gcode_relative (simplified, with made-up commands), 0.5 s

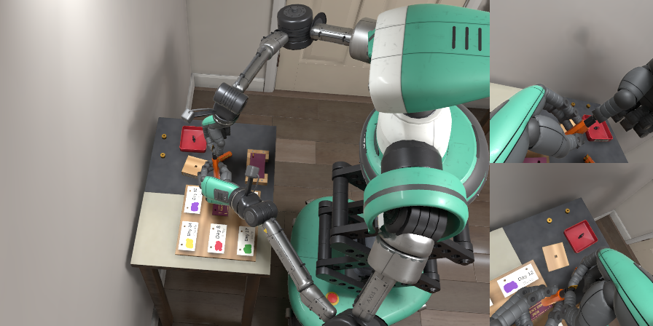R 499 -27 844, -14 44 -89, 49 -75 -45, 0, tips 18 35 106, 19 54 108, 7 45 62, -10 43 56, -22 41 51. L 497 0 820, 15 -87 -47, -98 -17 0, 10, tips 16 -31 126, 24 -57 126, 5 -56 126, -10 -43 57, -21 -39 54. Base. Camera 381 687 1988, 3 -52 -85, -99 -11 4

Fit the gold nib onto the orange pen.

T1 G91 G1 X-1.2 Y0.8 Z1.7 A-3.9 B7.3 C-15.0 S0.0
T2 G91 G1 X0.0 Y0.0 Z0.0 A0.0 B0.0 C0.0 S0.0
